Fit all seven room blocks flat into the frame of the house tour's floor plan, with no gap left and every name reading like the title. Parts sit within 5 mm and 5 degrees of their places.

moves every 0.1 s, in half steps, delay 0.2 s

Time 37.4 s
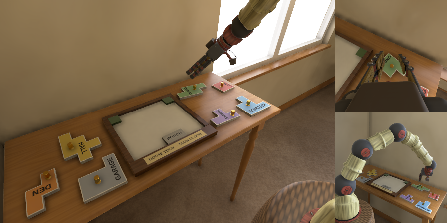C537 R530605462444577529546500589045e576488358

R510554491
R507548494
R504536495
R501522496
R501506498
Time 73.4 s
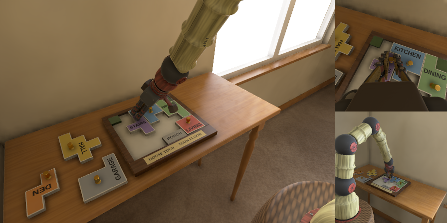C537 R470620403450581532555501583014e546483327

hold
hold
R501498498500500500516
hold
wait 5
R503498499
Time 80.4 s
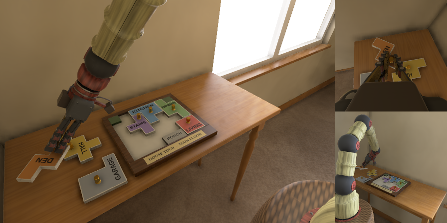C537 R420604349441577477465500594014e525481320

R528496526500552500500
R530496527500552500500
R531496525500552500500
R529496524500552500500
R528496526498552499500
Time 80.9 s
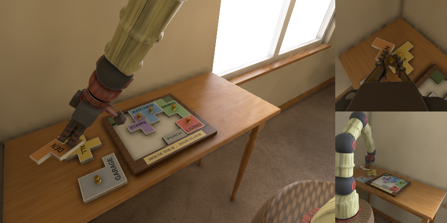C537 R428604357437577511518500598014e535476309

R527496525498552499500
R527496525500552500500
R527498523500552500500
R527496525500552500500
R527496525500552500500
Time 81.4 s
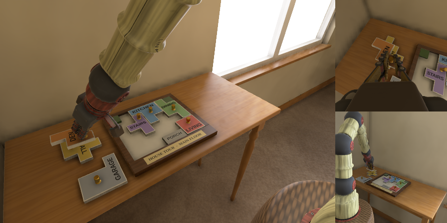C537 R436604364451578539562500578014e537476303

R526496527500552500500
R526496527500552500500
R524494527502552501500
R524496527502552501500
R524496527500552500500
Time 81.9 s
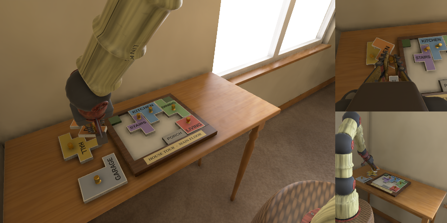C537 R443604371475578558592500540014e530477301

R524496527500552500500
R523496528500552500500
R525498529502552501500
R525498529502552501500
R526502527500550500500
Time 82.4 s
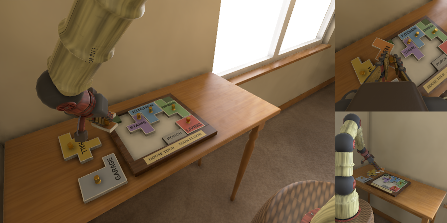C537 R449604378506578563600499492014e520482304

R524508527500548500500
R521524523502540501500
R517534517502530501500
R512536509500516500500
R505530504500506500500
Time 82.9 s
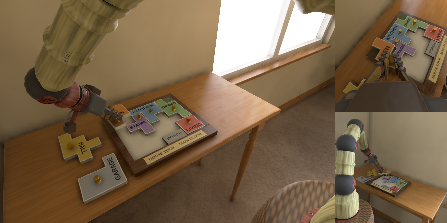C537 R455609384530577556588499453014e511492311

R504516501
R504504500502500501500
R503496499
hold
hold
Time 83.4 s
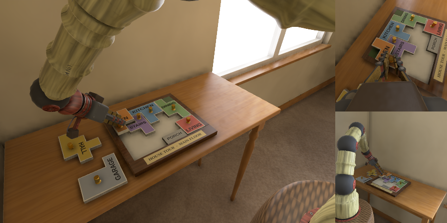C537 R455614385532577555587499451014e509495312

hold
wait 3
R505502504
R508506507
R507508505
R504506501
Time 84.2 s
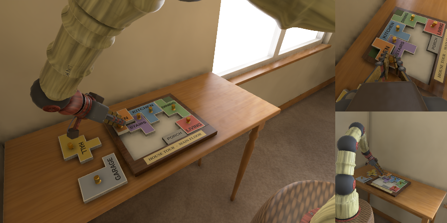C537 R455615386532577555587499451014e508495313

R502506501
R502506501
R502510501
R501514503
R503508503
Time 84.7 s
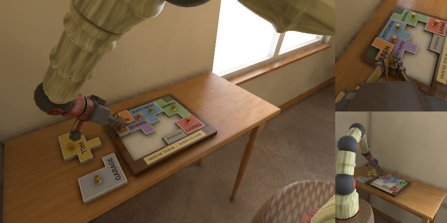C537 R455618386532577555587499451014e507497313

hold
hold
R502500501500500500515
hold
hold
hold
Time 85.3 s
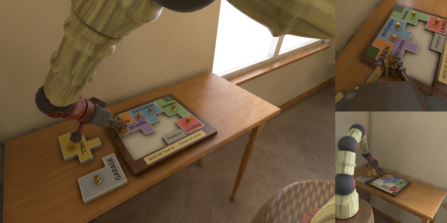C537 R456619386532577555587499450014e507498314

hold
R504496501
hold
hold
hold
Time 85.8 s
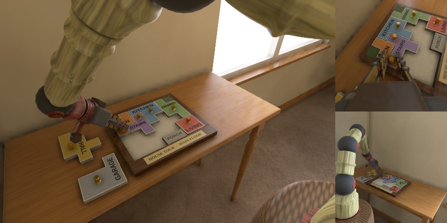C537 R455619386532577555587499451029e507498314

hold
R500476496
R494454489499498502500
R475434482499490502500
R453430471500478500515
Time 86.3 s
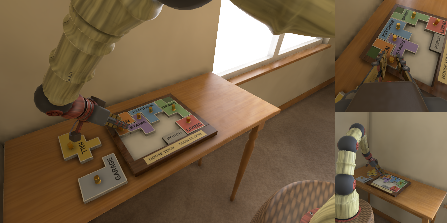C537 R454615385531577555587499451030e508495313

R421446461500466500500
R400472453500456500500
R393494450502452501500
R395504451502454501500
R410524456500460500500
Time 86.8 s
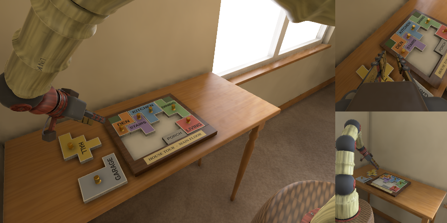C537 R433605375512577562598499481037e507491304

R429540466499466502500
R456550481499478502500
R478550489499488502500
R495544496
R501528498
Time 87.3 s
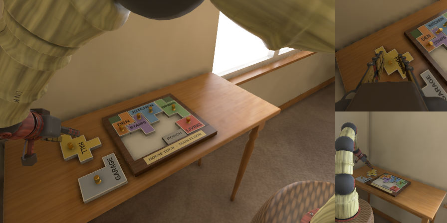C537 R416616367497577564600499507045e500499301

R504512501
hold
R502496501
R503496499
hold
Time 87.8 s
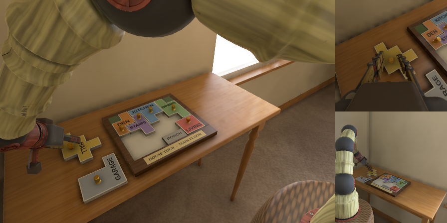C537 R415620367496577563600499507045e499501301

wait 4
R502498501500500500481
R501504503500500500460
R501506503499500502460
R501506503501500503460
hold
R503498499500500500460
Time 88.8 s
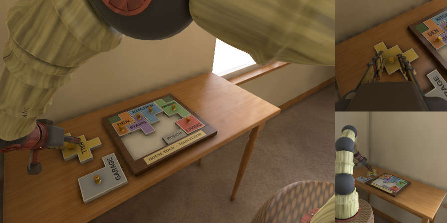C537 R415621367496577563600500507044e498502301

hold
hold
hold
hold
hold
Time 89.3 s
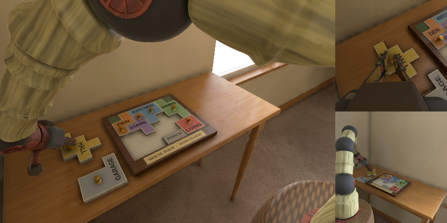C537 R415622367495577564600500507015e498502301

hold
R504476500
R506452500500498500500
R519422505500490500500
R542414512500480500500
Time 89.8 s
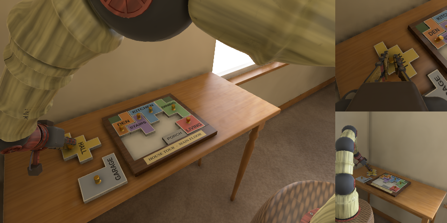C537 R415621367495577564600500507014e499501301

R571430521500466500500
R592458527500454500500
R602482531501448498500
R600492530501448498500
R601498528501448498500
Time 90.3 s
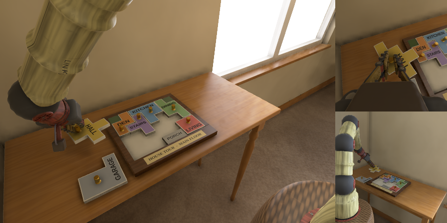C537 R431604371476577559593501537014e525479303

R601498526501448498500
R603496527501448498500
R602496529499448497500
R602498529498448499500
R600498530500448500500
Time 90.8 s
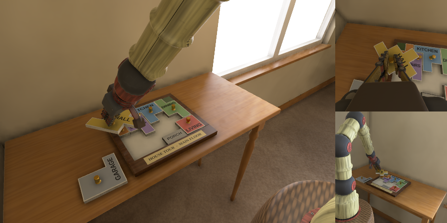C537 R458604379451577541564500577014e553477304

R600498530503448499500
R598498530501448498500
R596504529501450498500
R590510528501452498500
R575522523500460500500
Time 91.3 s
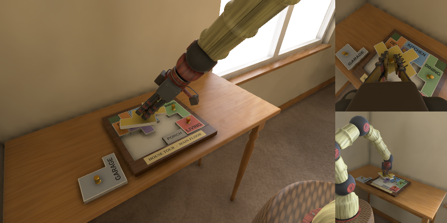C537 R485604386438577512520501598014e567483310

R555534519500470500500
R531538510501484498500
R509532504503494499500
R501516498
hold
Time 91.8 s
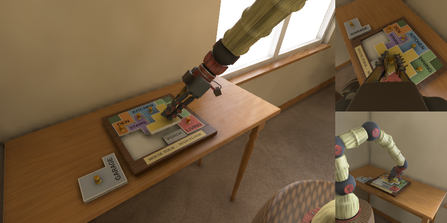C537 R500612391437577493492502600014e569489321

hold
hold
Re489474534
Re487474534
hold
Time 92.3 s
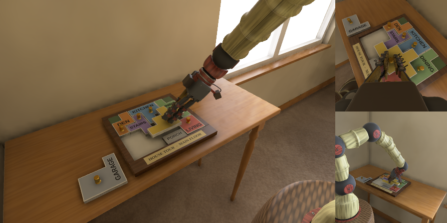C537 R500614391437577494492501600014e569489321

Re492482527
R500498496
R497506490
R498508489
R498504493
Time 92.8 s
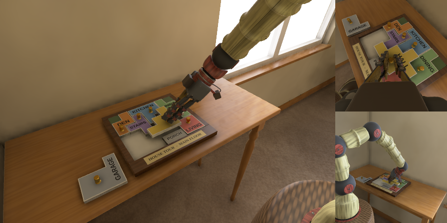C537 R500615390437577494492501600014e568488322

R500500496
R501504498
R501506498
R501508498
R501508498
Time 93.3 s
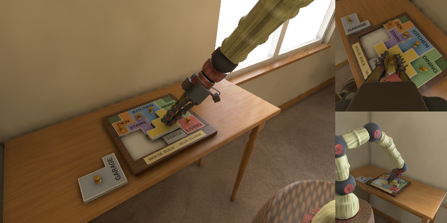C537 R499617390437577494492501600014e568489322

R501516498
R501512498
hold
hold
R503498499499500502500
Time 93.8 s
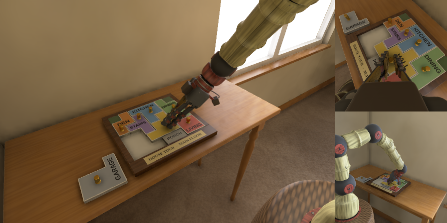C537 R499619389437577494492501600015e567491324

R503498499497500501500
R503500499497500501500
hold
R503502499
hold
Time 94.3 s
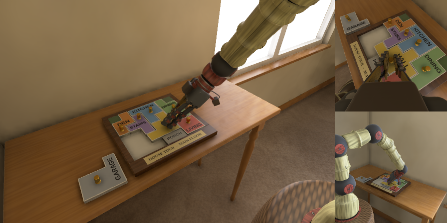C537 R499619389436576493491502600014e567492325

hold
R503502499500500500515
hold
hold
hold
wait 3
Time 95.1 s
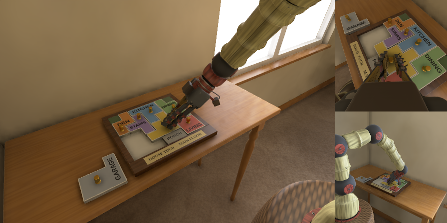C537 R500620390436576493492502600025e567492325

R501500496501500498500
hold
hold
R505480498
R508460495
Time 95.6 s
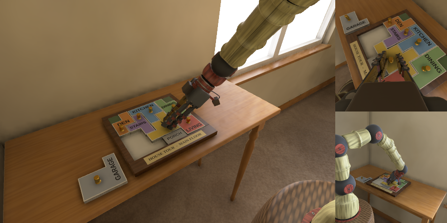C537 R500620390436577493492502600029e567492325

R495434485502496501500
R477428465500492500515
R449440444501488498500
R429464423501484498500
R418484412501482498500
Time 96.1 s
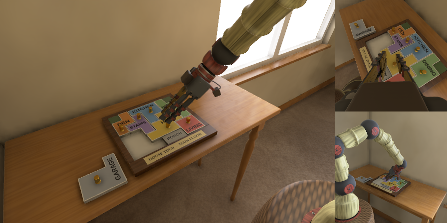C537 R497607385436577491488502599030e569485319

R418492412500482500500
R420496413500480500500
R420496413500480500500
R418496412500482500500
R421498411500482500500
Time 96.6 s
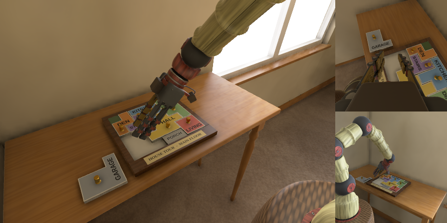C537 R473604360441579481470501595045e561482309

R424504415500482500500
R426512420500482500500
R438526433500484500500
R454540448502488501500
R474550468
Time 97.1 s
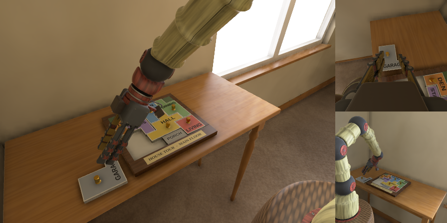C537 R453608339446580473455501589045e551484306

R489548485499498502500
R499538497
R501526503
R504512501
hold
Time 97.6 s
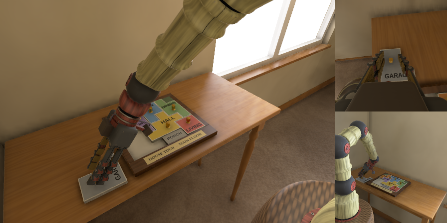C537 R449619335447580471453501588045e545490308

R502496501
hold
hold
hold
R501502496500500500482
R500506494500500500460
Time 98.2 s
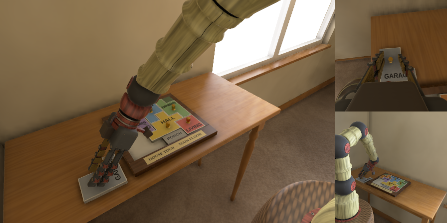C537 R448620335447580471453500588045e545491309

R501508496500500500460
R503506499502500501460
hold
R503498499499500502460
R502498501499500502463
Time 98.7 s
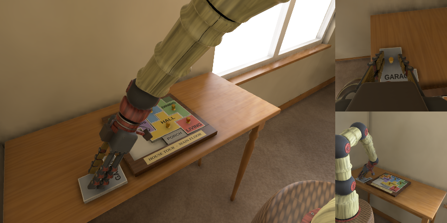C537 R448622334447580472453500588043e544492309

hold
R502496501
hold
hold
hold
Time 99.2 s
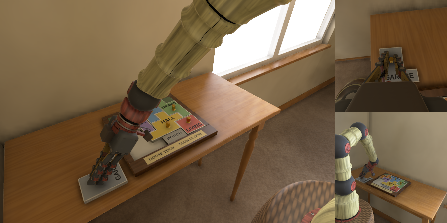C537 R448622334447580471453500588015e544492309

R502476501
R504452501
R508424507500508500500
R515414517500520500500
R521430530500534500500
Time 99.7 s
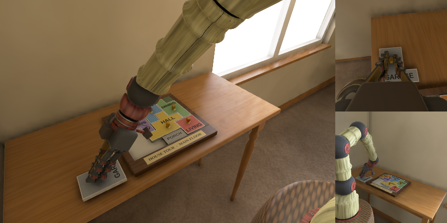C537 R448616334446579472454500589014e548487306

R528460539498546499500
R528482543498550499500
R528492545500552500500
R528496543501552498500
R531496542501552498500
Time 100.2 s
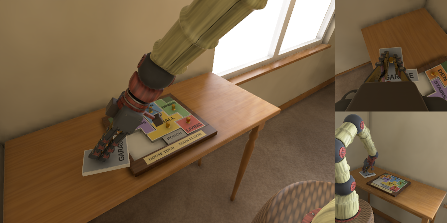C537 R454604343440579493489500599014e559479298

R528496543500552500500
R528498543500552500500
R528498545500552500500
R528498545501552498500
R528498543501552498500
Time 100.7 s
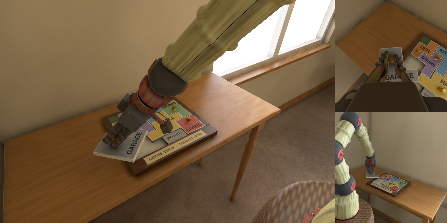C537 R461604354443580519532500595014e561476295

R528500543502552501500
R526504542502550501500
R525510540500548500500e456498519
R521528534500540500500
R518540524501530498500
